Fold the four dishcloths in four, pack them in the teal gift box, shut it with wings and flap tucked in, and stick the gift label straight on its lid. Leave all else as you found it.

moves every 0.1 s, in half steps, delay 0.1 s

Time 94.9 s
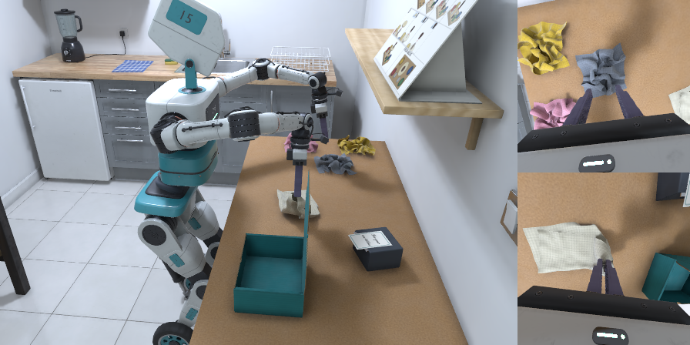C527 R540689579498598479493479402008e496606536 L579681687520598498491500400056e507616735

R502500555493496500500e522494560
R501500559493496500500e520494566
R503500560491496499500
R502506558491496499500
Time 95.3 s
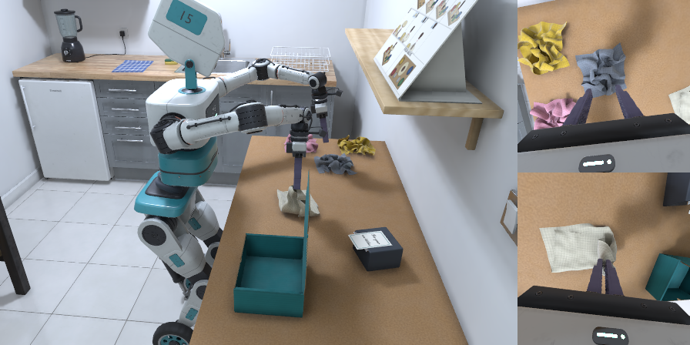C527 R540689591499596473496473404008e501605549 L579681687520598498490500400056e507616735

R500514557493496500500
R502522555494496499500
R501530552494496499500
R501534548496496500500
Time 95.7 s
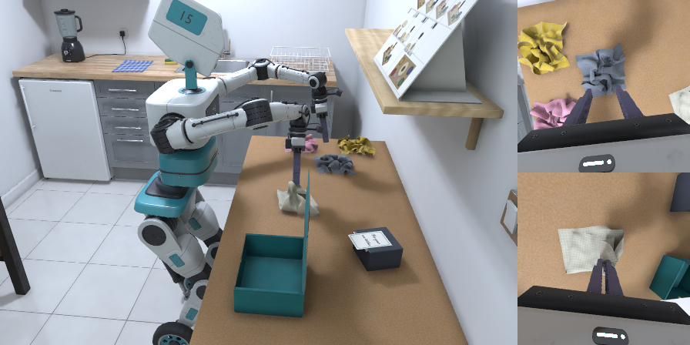C527 R540692604500594467499467406008e504608563 L579681687520598498490500400056e507616735

R502534543497498501500
R501532536497498501500e504520547
R502532532
R500532531498498499500
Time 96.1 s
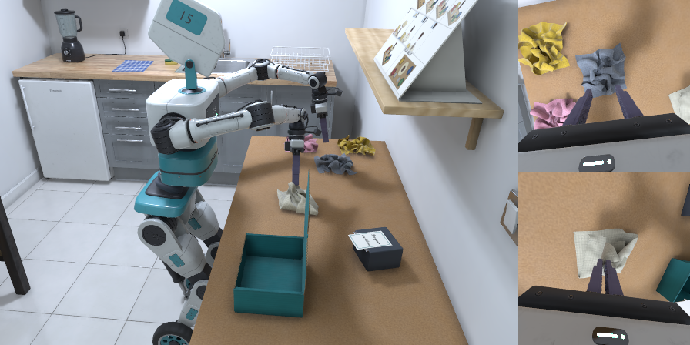C527 R541699613500593464501464407008e506613575 L579681687520598498490500400056e507616735

R500532526498498499500
R499530521
R500526516
R499520513
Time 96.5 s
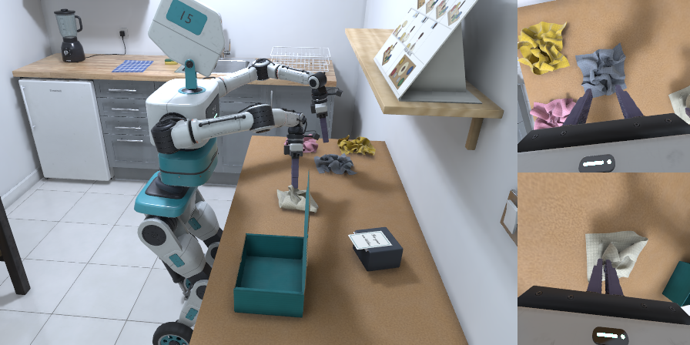C527 R541706619500593463502463407008e506619582 L579681687520598498490500400056e507616735

R500516512
R500514507
R500510504
R501504503
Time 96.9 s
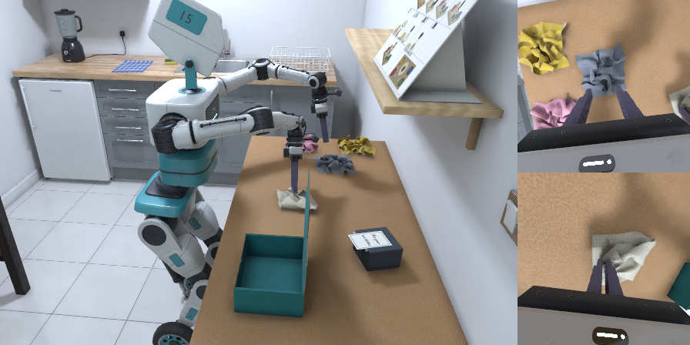C527 R541710621500593463502463407008e506622584 L579681687520598498490500400056e507616735

hold
hold
R499488494
R498476487503500499500
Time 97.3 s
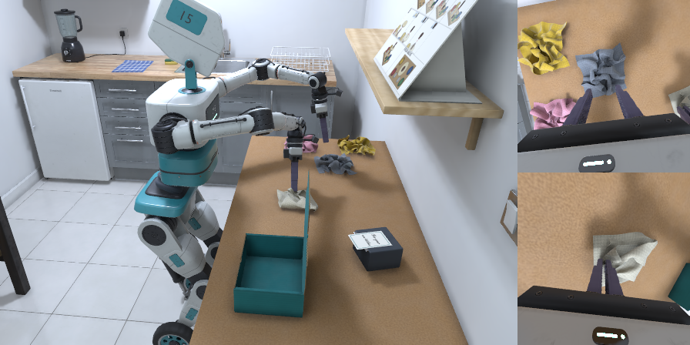C527 R541710622500593463502463407008e506622585 L579681687520598498490500400056e507616735

R497464477506502499500
R496460472507504500500e499460455
R497460467506504501500
R495460462506504501500
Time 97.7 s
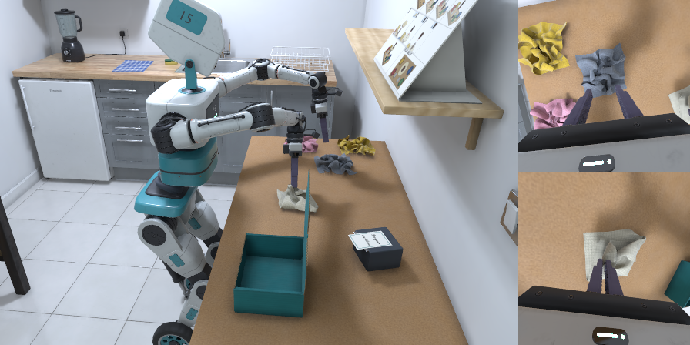C527 R540702616501594467501467406008e506616577 L579681687520598498490500400056e507616735

R492462455509504501500
R490464452511506502500
R488466443512506500500
R487470438512506500500
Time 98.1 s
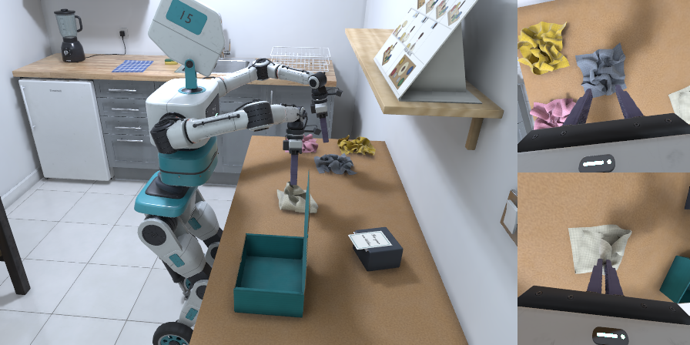C527 R538694607499597474498474404008e505609563 L579681687520598498490500400056e507616735

R483476436512504500500e472480415
R482484437512504500500e467484416
R479496438512504500500e466496418
R478508437512504500500e463506419
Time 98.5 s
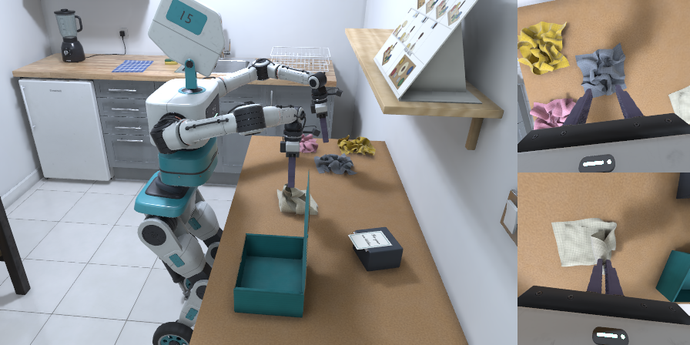C527 R535689593500599483494483402008e499605543 L579681687520598498490500400056e507616735

R474516439512504500500e460508424
R470522442511504502500
R469524448509504501500
R469526455507502500500
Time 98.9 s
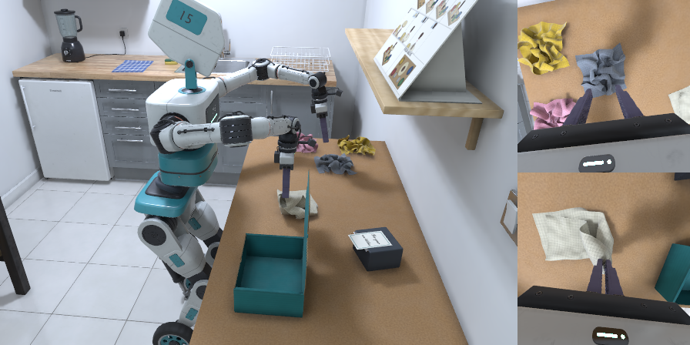C527 R529693580499600492491492401008e490607526 L579681687520598498490500400056e507616735

R468528464507502500500
R468532468
R467536470504500500500
R466540475504500500500
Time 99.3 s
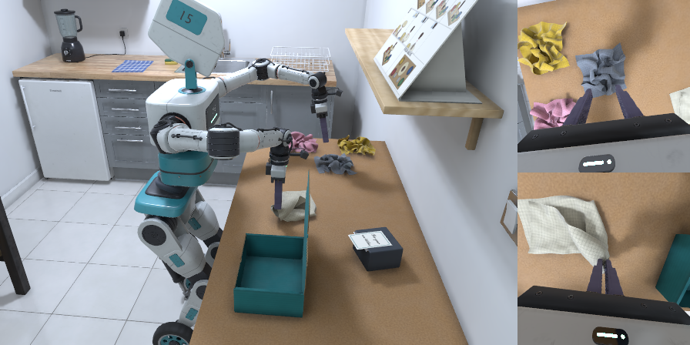C527 R522700572500600497490497401008e482611515 L579681687520598498490500400056e507616735

R467540477504500500500
R469536481
R478526486
R485518493502500501517
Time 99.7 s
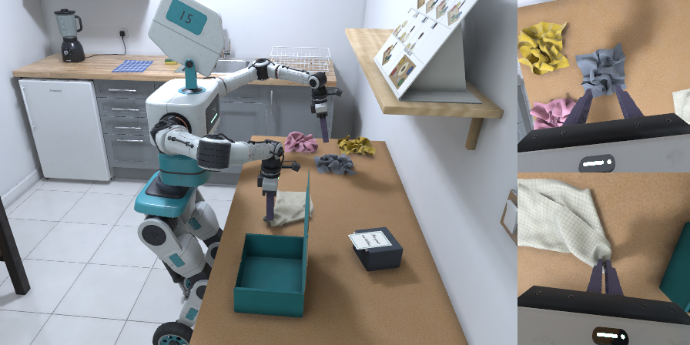C527 R515708567500600500491500400008e476616508 L579681687520598498490500400056e507616735

R493512496
R498506499500500500528
R500498500
R500494500500500500510
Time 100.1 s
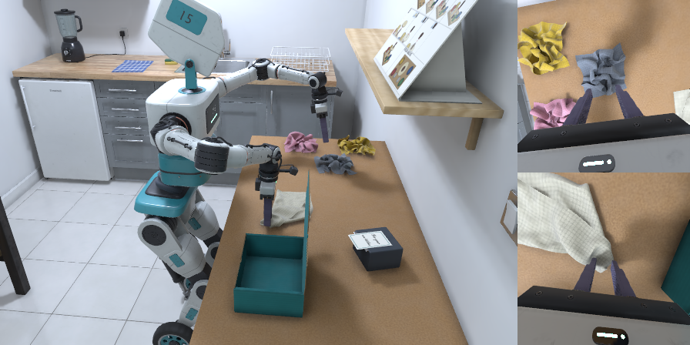C527 R513710566500600500491500400036e474618507 L579681687520598498490500400056e507616735

R501492498e499492502
R501490498e499488502
R504484500500496500500
R510480504500492500497
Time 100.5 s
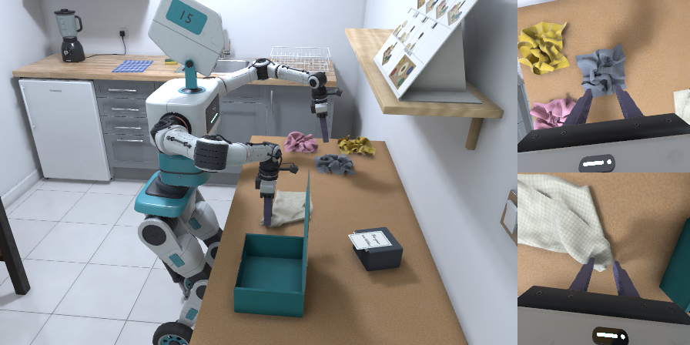C527 R514708566500600500491500400046e474616507 L579681687520598498490500400056e507616735

R520472505500484500500
R526464507500478500495
R531460507500474500500
R537458509498470499500
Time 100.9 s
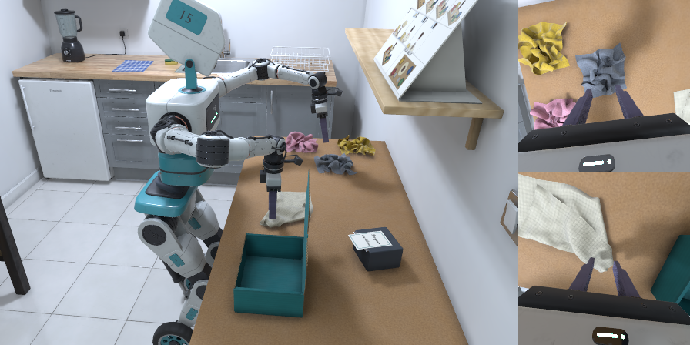C527 R518701567500600501504501400041e475614508 L579681687520598498490500400056e507616735

R539458510500468500500
R538458511500470500497
R536460510500472500500
R533464508500474500500
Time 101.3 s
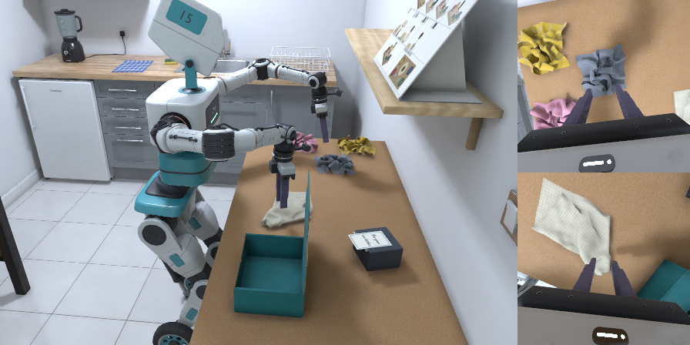C527 R526692569500600500527500404038e479611512 L579681687520598498490500400056e507616735

R525472506500478500500
R518480504500484500500e507488511
R510490504500492500500
hold
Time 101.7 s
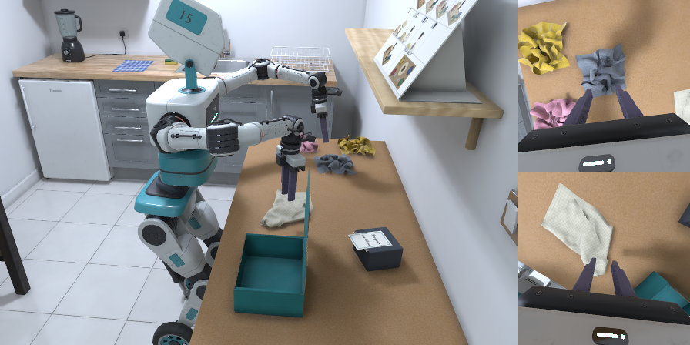C527 R531686571499600500541501409038e481608515 L579681687520598498490500400056e507616735

R500500500
hold
hold
R505504508500496500500
R508508517500490500500
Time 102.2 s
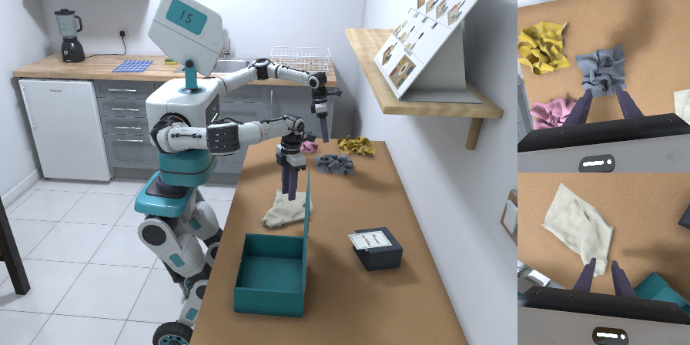C527 R532686571499600500542500409038e482608516 L579681687520598498490500400056e507616735

R511510523500484500500
R513512529500482500500
R514514534501480498500
R516516538501476498497
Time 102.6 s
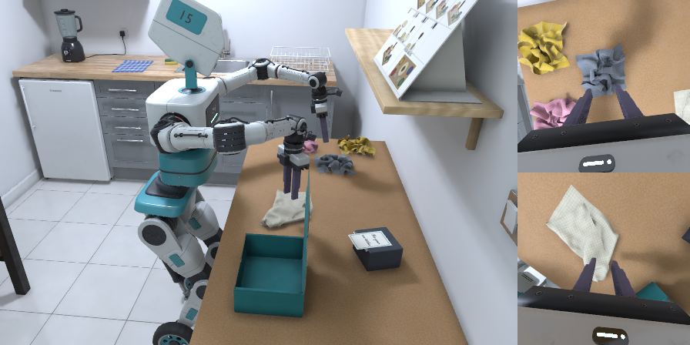C527 R534689577499600500552501415038e486609520 L579681687520598498491500400056e507616735

R519518542500474500500
R522518544500474500500
R521518546500474500500e528506538
R520518548501472498500e528502543
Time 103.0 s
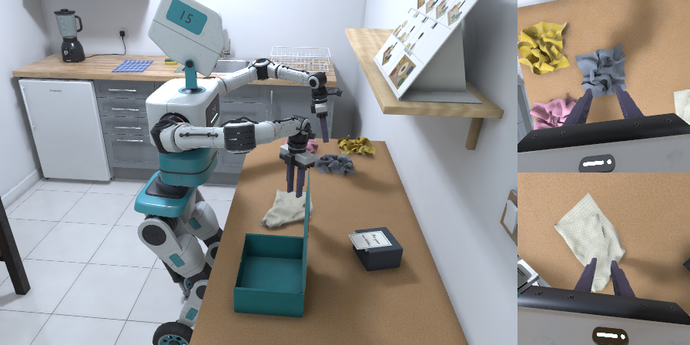C527 R538693586499600500568501427035e492612527 L579681687520598498491500400056e507616735

R520520548501472498500e527512540
R521520546500472500500e526514542
R521518543500472500500e523514540
R519516542501474498500
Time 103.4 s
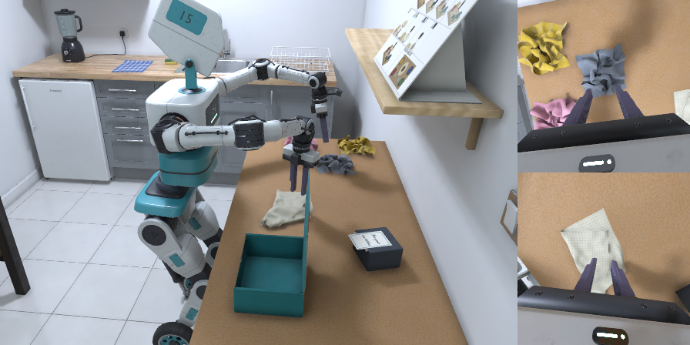C527 R543697596499600500582501443035e498614536 L579681687520598498490500400056e507616735

R517516541501476498500
R517516537500478500500
R515512533500480500500
R512510526501484498500
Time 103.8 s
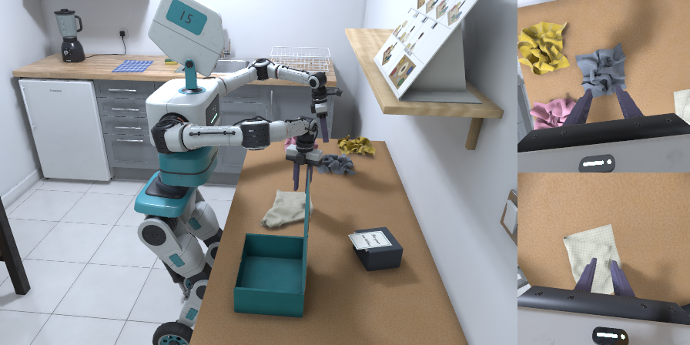C527 R547700605499600500591501459035e503617545 L579681687520598498491500400056e507616735

R509508520501488498500
R508506514501492498500
hold
hold
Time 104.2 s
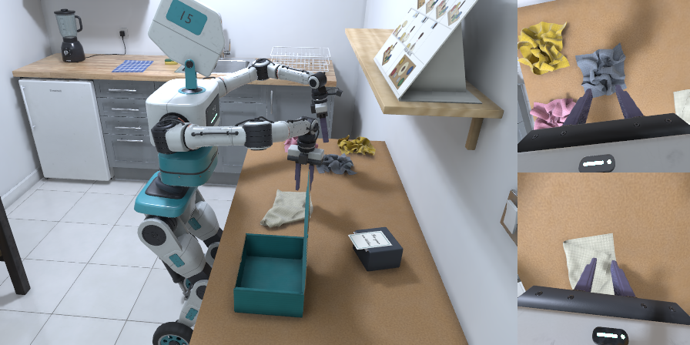C527 R548702609500600500594500467035e505619549 L579681687520598498490500400056e507616735

hold
R502512501500504500500
R506524501500508500500
R506530501500510500500
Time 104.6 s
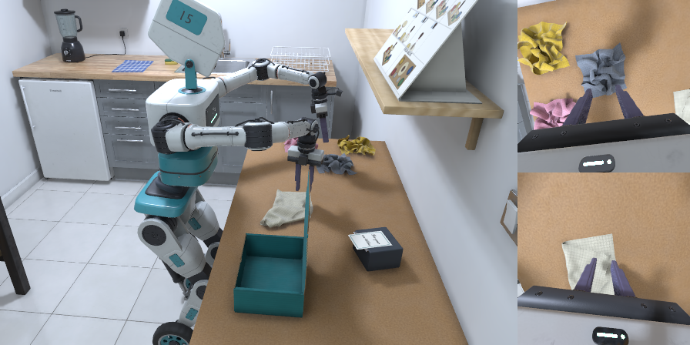C527 R549704609500600500594500465035e505620550 L579681687520598498490500400056e507616735

R506530501500508500500
R502528501
R500524500e503506507
R500520500
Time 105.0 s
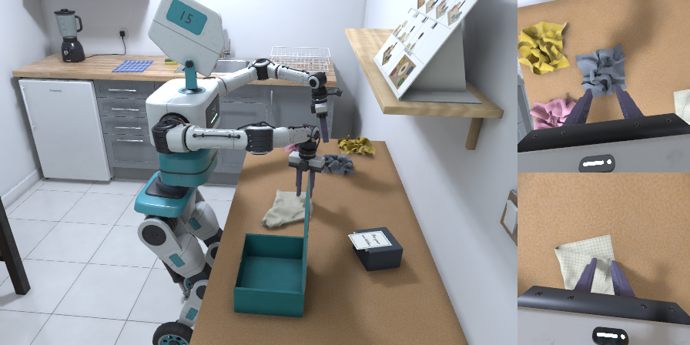C527 R550710609500600500592501460035e505624551 L579681687520598498490500400056e507616735

R500518500
R500514500
R500510500
R500506500
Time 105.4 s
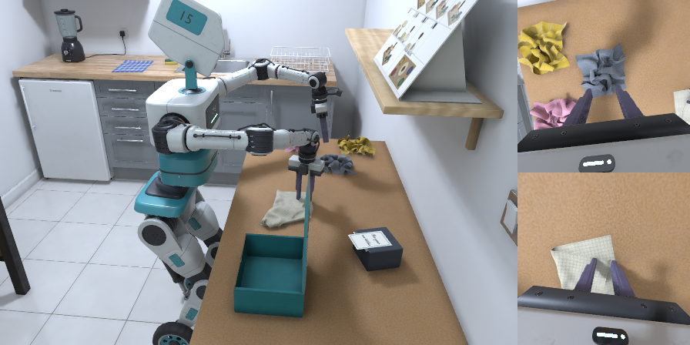C527 R550713609500600500592500461035e506625552 L579681687520598498490500400056e507616735

R500504500498500499495
R503504499
R503504499500500500491
R504504498
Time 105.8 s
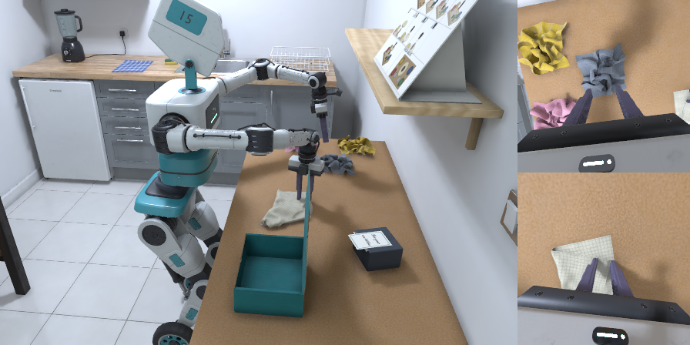C527 R550714609500600500592500461026e506625552 L579681687520598498490500400056e507616735

R505504496500502500497
R505504496
R505504496498500499497
R505504496
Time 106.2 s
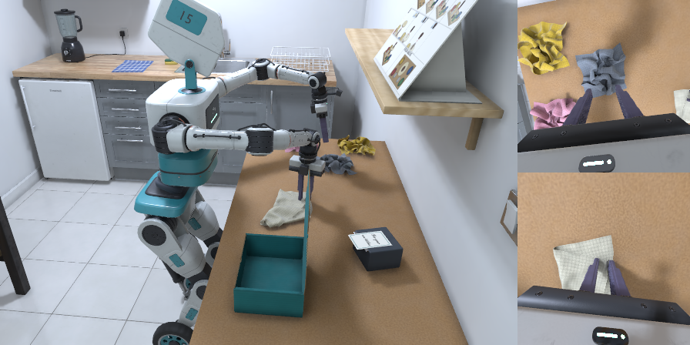C527 R550714609499600500592501460021e506626552 L579681687520598498490500400056e507616735

R507504497500500500496
R507504497
R505504496498500499496
R505504496
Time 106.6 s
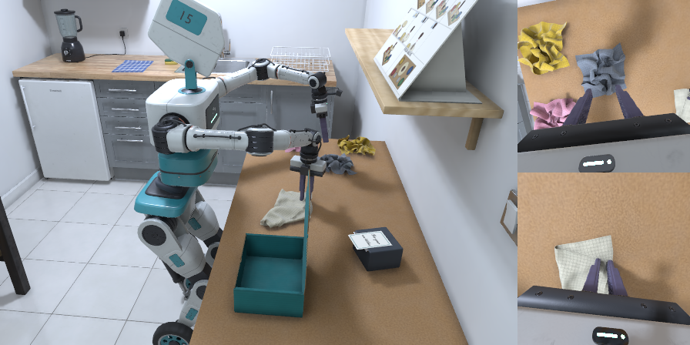C527 R551714609499600500592501460014e506626552 L579681687520598498490500400056e507616735

R505504496498500499497
R507504497
R507504497500500500496
R505504496
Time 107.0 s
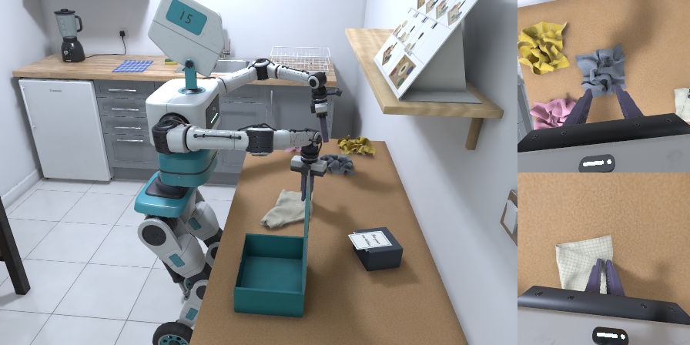C527 R552713608500600500592500460006e506626553 L579681687520598498490500400056e507616735

R504504498
R504504498
hold
R501504498500500500495
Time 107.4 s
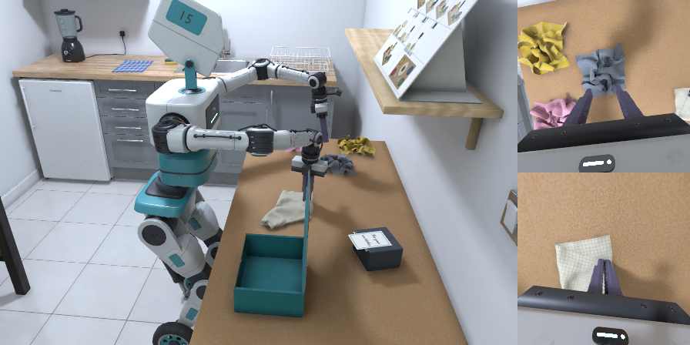C527 R552713608499600500592501460006e506626553 L579681687520598498490500400056e507616735

R502504497
hold
R501502498
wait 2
R500492500
R497478501498498499500
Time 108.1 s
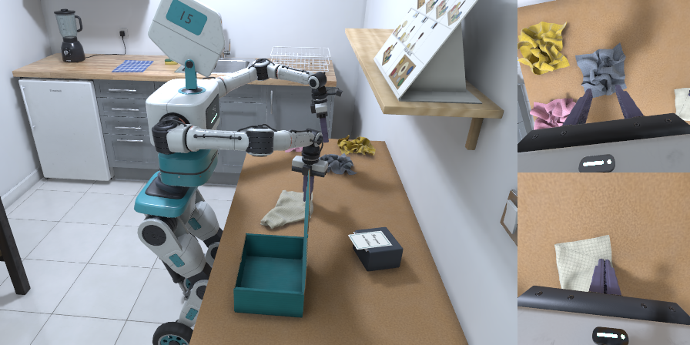C527 R553713608499600500592501461003e506626553 L579681687520598498490500400056e507616735

R496466502498496499500
R492460505500494500500
R487458506500494500500
R483454508500492500500e494468494
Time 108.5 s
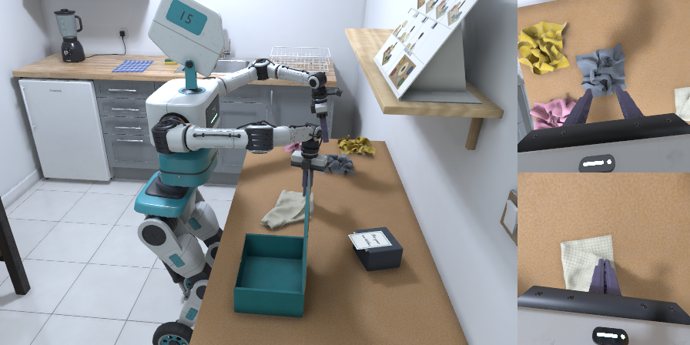C527 R552707608500600500593500463003e506623552 L579681687520598498490500400056e507616735

R477452511500490500500e493464493
R470452514500490500500
R465458516500490500500
R462464516499490502500
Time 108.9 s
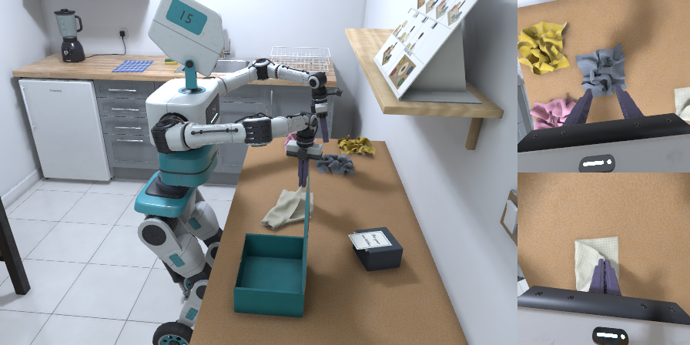C527 R547697611500600500595500469003e504616550 L579681687520598498490500400056e507616735

R458470519501490503500
R454476518502490501500
R448480520500492500500e493478496
R443484521499492502500e494478501
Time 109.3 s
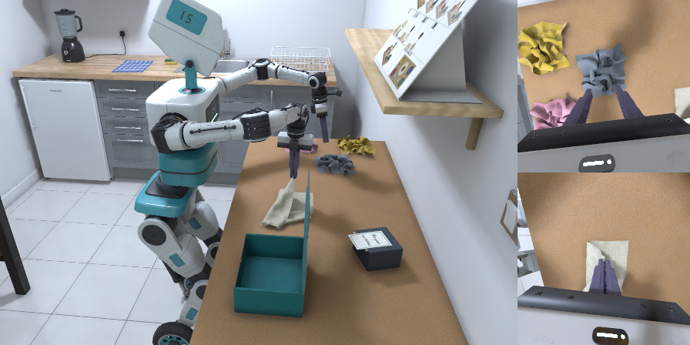C527 R537690615500600500597500477003e503612549 L579681687520598498490500400056e507616735

R441488523499490502500e496486500
R441494520500490500500e496488500
R440502517500492500500e497490501
R440512517501492503500e501498503
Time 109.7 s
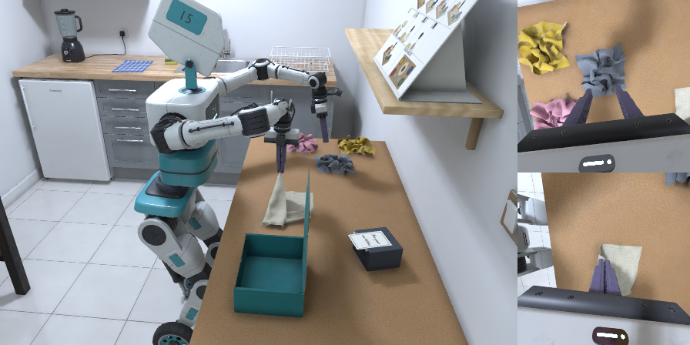C527 R525687619500600500599499483003e502608549 L579682687520598498490500400056e507616735

R440526517501492503500e503504507
R441536516500492500500
R445540513500494500500
R452542510
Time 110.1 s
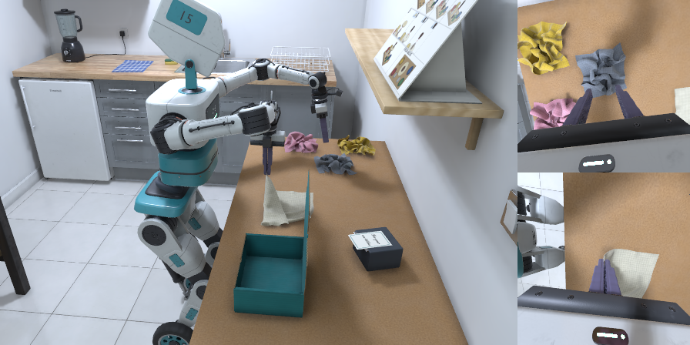C527 R512692623500600500599500489003e502608550 L579682687520598498490500400056e507616735

R460546508
R465548507
R471552506
R474552505
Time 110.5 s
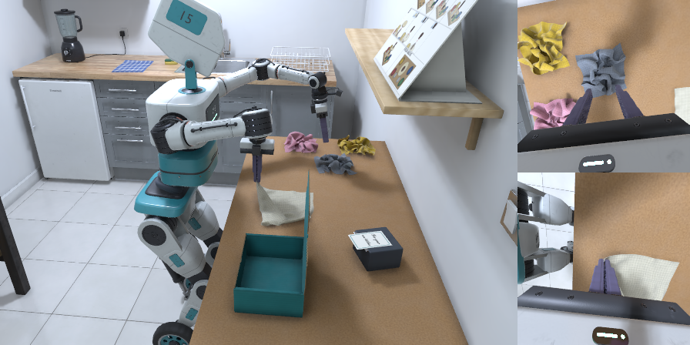C527 R502702625500600499599500490003e504612553 L579681687520598498490500400056e507616735

R476544504e507516511
R479530504500498500511e504508512
R482516503
R486506501500500500522
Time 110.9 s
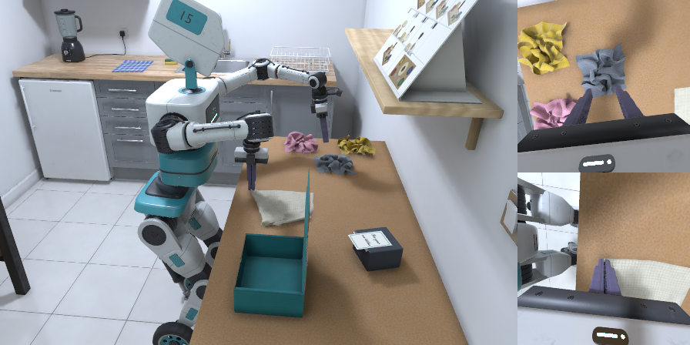C527 R497712626500600499600500490003e506616557 L579681687520598498490500400056e507616735

R487502502
R487500502500500500522
R487500502
R486500501
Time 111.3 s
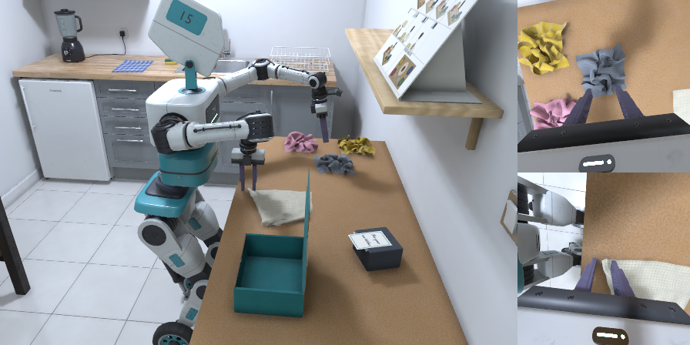C527 R494713626500600499600500490037e506617558 L579681687520598498490500400056e507616735

R483500501
R480500502
R477500503
R477500503
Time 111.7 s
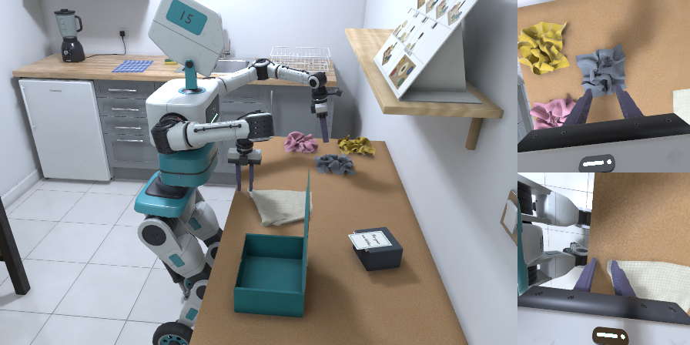C527 R490713626500600499600500491037e506617559 L579681687520598498490500400056e507616735

R480500502
R486498501
R494490501
R502478501502502501500
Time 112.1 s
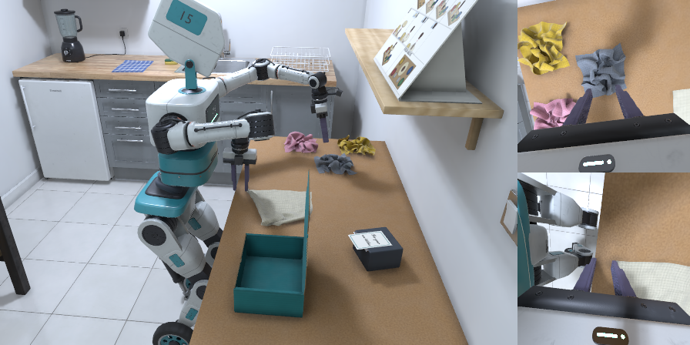C527 R486712627500600499600500491037e506617561 L579681687520598498490500400056e507616735

R506466499502504501500
R508460498500504500500
R507462500500504500500
R507468500
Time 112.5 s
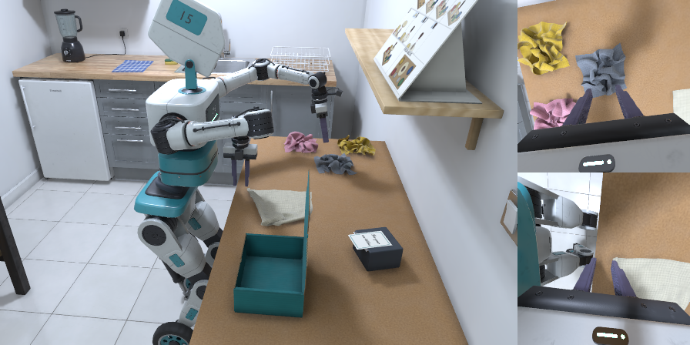C527 R487706627500600500599500488037e505613558 L579681687520598498490500400056e507616735

R503482499e496484500
hold
hold
hold
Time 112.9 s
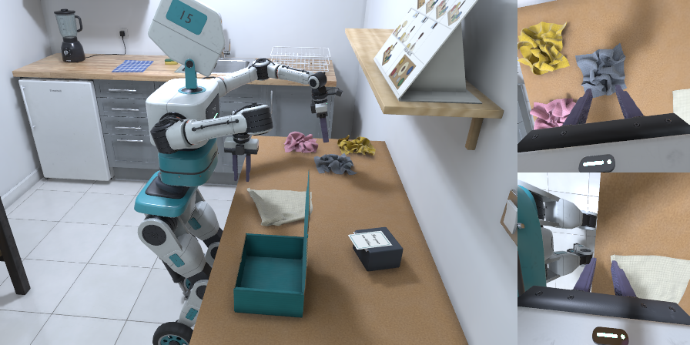C527 R487701627500600500599500487037e504610557 L579681687520598498490500400056e507616735

R502500501500506500500 L496502491500500500497
R503498499500514500500 L491504480
R503498499500518500500 L489506472501500503500
R503498499500520500500 L488508467
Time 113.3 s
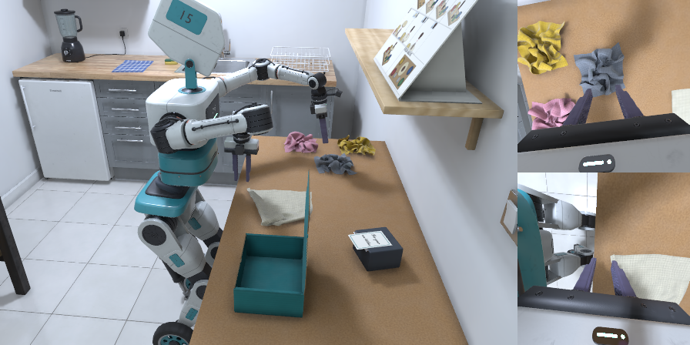C527 R488701627500600500598500483037e504610557 L578682685520598498490500400056e507616735

R504498500500524500500 L486508461500500504497
R504496500500528500500 L482510456500500504496
R506496499500530500500 L480512452501500506500e514492473
R506496499500532500500 L479512450501500506500
